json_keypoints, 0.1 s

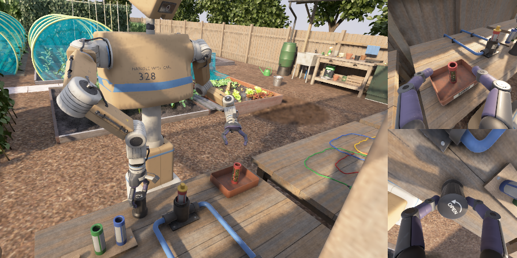R 324 -223 73, 0 0 -100, 54 -84 0, 49, tips 0 -33 147, 0 33 147. L 329 305 180, 77 -54 -34, -58 -82 0, 80, tips 0 48 146, 0 -48 147. Base. Camera 973 -485 730, -70 56 -44, 60 80 6
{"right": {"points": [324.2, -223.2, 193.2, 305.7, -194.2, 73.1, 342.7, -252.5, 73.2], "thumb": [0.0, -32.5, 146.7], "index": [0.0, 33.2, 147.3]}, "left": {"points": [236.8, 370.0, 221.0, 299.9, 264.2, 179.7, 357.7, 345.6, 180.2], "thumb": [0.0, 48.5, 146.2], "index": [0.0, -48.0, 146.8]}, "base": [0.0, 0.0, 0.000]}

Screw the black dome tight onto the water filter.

{"right": {"points": [324.5, -223.3, 214.9, 310.9, -201.8, 94.8, 338.4, -245.1, 94.9], "thumb": [0.0, -7.5, 137.2], "index": [0.0, -3.2, 132.3]}, "left": {"points": [236.8, 370.1, 221.1, 299.7, 264.0, 179.7, 357.9, 345.9, 180.3], "thumb": [0.0, 48.2, 146.2], "index": [0.0, -48.4, 146.8]}}
